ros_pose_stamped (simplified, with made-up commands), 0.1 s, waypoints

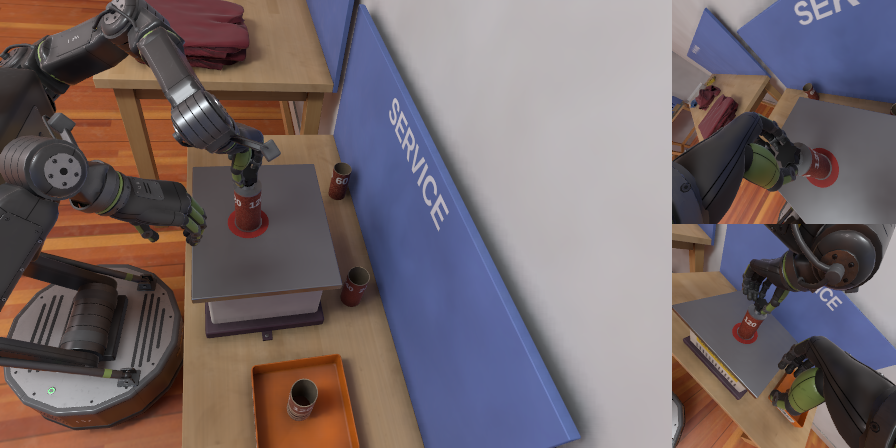R 371 -202 402, 1 4 -100, 93 37 2, 34, tips 15 22 124, 21 71 126, 4 72 126, -13 72 122, -27 73 109. L 486 -39 368, -1 0 -100, -45 -89 0, 30, tips 16 -24 124, 21 -70 125, 4 -68 125, -13 -64 122, -28 -65 110. Base. Camera 506 -619 957, 19 60 -77, 98 -11 16
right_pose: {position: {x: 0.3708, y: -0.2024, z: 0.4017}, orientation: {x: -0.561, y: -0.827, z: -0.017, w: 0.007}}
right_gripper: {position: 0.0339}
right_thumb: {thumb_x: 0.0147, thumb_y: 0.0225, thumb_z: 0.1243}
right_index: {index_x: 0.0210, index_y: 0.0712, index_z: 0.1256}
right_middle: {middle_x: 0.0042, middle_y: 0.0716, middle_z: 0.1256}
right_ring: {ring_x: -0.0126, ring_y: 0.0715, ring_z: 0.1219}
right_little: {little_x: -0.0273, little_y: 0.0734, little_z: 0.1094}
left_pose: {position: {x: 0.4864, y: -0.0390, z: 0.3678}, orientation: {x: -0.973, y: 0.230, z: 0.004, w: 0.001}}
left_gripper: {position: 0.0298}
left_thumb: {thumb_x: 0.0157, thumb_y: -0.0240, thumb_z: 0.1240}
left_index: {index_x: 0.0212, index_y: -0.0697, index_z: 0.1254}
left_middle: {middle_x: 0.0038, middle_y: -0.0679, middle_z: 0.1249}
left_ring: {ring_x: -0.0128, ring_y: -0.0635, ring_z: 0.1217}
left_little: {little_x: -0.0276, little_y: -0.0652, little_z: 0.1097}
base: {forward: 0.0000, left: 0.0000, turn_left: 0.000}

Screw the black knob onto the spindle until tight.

right_pose: {position: {x: 0.3710, y: -0.2018, z: 0.4021}, orientation: {x: -0.564, y: -0.825, z: -0.017, w: 0.004}}
right_gripper: {position: 0.0341}
right_thumb: {thumb_x: 0.0154, thumb_y: 0.0218, thumb_z: 0.1250}
right_middle: {middle_x: 0.0033, middle_y: 0.0719, middle_z: 0.1256}
right_ring: {ring_x: -0.0125, ring_y: 0.0717, ring_z: 0.1218}
right_little: {little_x: -0.0290, little_y: 0.0736, little_z: 0.1093}
left_pose: {position: {x: 0.4874, y: -0.0379, z: 0.3673}, orientation: {x: -0.911, y: 0.412, z: 0.002, w: -0.002}}
left_gripper: {position: 0.0140}
left_thumb: {thumb_x: 0.0185, thumb_y: -0.0582, thumb_z: 0.1105}
left_index: {index_x: 0.0199, index_y: -0.0484, index_z: 0.1188}
left_middle: {middle_x: 0.0047, middle_y: -0.0589, middle_z: 0.1214}
left_ring: {ring_x: -0.0128, ring_y: -0.0637, ring_z: 0.1217}
left_little: {little_x: -0.0275, little_y: -0.0653, little_z: 0.1097}
base: {forward: -0.0003, left: 0.0000, turn_left: 0.000}
